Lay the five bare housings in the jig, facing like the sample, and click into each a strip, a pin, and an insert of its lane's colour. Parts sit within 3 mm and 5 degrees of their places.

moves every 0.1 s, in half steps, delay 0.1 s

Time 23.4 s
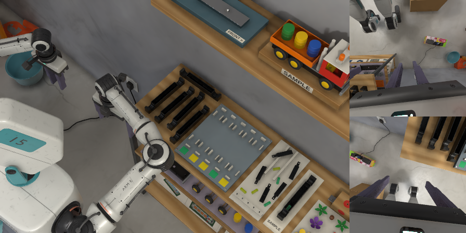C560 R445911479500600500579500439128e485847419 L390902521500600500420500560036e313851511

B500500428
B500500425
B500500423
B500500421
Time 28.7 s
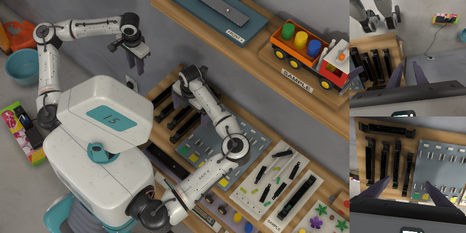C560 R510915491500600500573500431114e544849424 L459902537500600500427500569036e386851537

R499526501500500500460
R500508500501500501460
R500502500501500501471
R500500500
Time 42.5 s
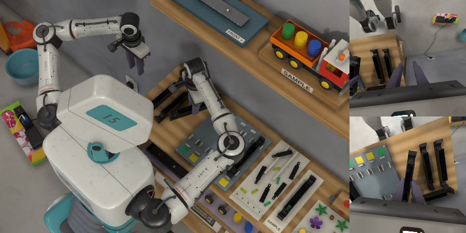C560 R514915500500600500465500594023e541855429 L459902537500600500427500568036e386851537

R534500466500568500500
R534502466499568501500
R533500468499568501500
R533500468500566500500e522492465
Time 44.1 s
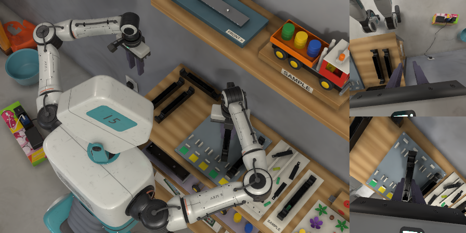C560 R545916470500600500597500476023e558854397 L459902537500600500427500569036e386851537

R534518466500566500500
R526526475500550500500
R511532488500524500500
R501528499
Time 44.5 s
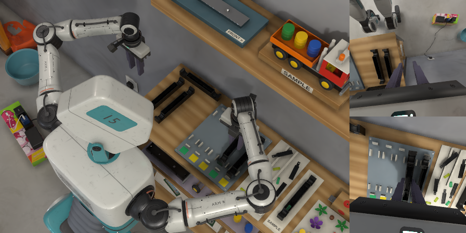C560 R552919463500600500576500435023e560856389 L459902537500600500427500569036e386851537

hold
R500502500
R500498500500500500500
hold
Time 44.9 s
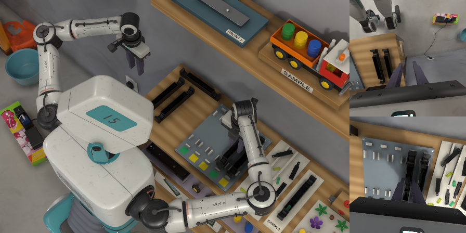C560 R552923463500600500574500433023e560858388 L459902537500600500427500568036e386851537

hold
R500510500
R500522500
R500522500
R500516500e500500500
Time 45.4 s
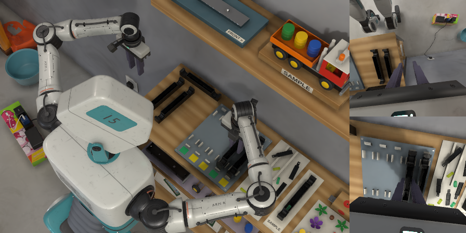C560 R552925463500600500574500433023e561859388 L459902537500600500427500569036e386851537

hold
R500502500
hold
hold
R500500500500500500511
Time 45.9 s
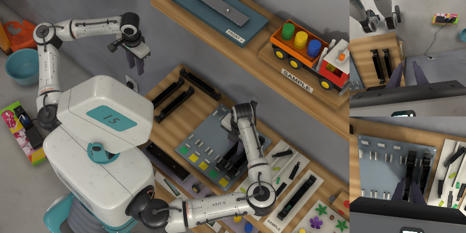C560 R552927463500600500574500433023e561859388 L459902537500600500427500569036e386851537

hold
hold
hold
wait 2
R500484500
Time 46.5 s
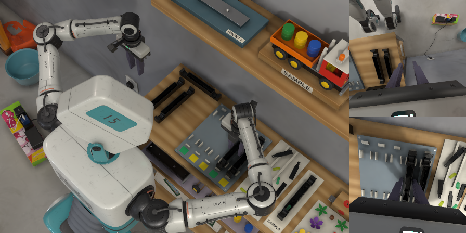C560 R552927463500600500574500433034e561859388 L459902537500600500427500569036e386851537

R500456500
R483444515
R452456542500502500500
R430476566
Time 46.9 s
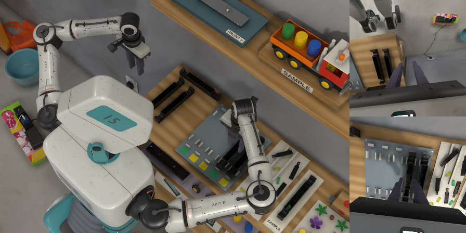C560 R550920464500600500574500433034e560856390 L459902537500600500427500569036e386851537

R422490572e474484583
R420498573500502500500e469486583
R422500572e464494582
R420502573501502501500e457498583
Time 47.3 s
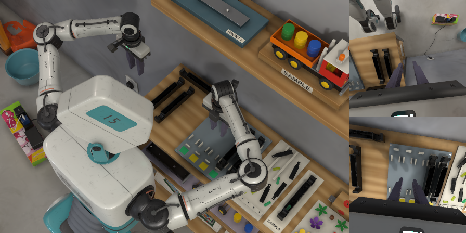C560 R534916479500600500573500431034e554852408 L459902537500600500427500568036e386851537

R420502573e453498576
R422500572
R422498572501502499500
R422502572
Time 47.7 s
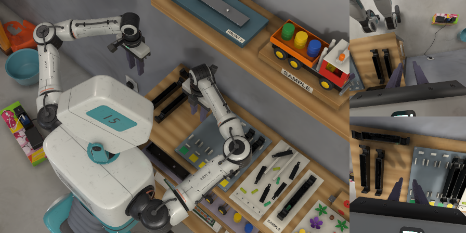C560 R516916495500600500572500431034e543852426 L459902537500600500427500569036e386851537

R422506572501502501500
R434516561501502501500
R453526544e449510537
R474524525
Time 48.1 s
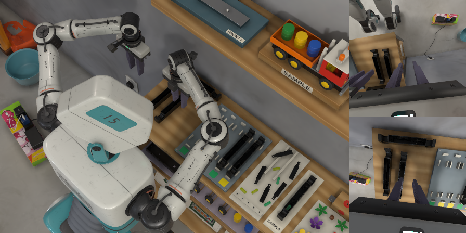C560 R499918510500600499571500429034e526854441 L459902537500600500427500568036e386851537

R490512510
hold
hold
hold
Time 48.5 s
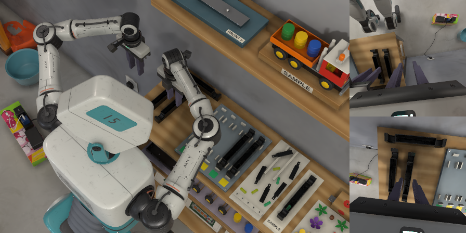C560 R495922514500600500571500429034e522855444 L459902537500600500427500569036e386851537

hold
R500518500
R500534500
R500540500
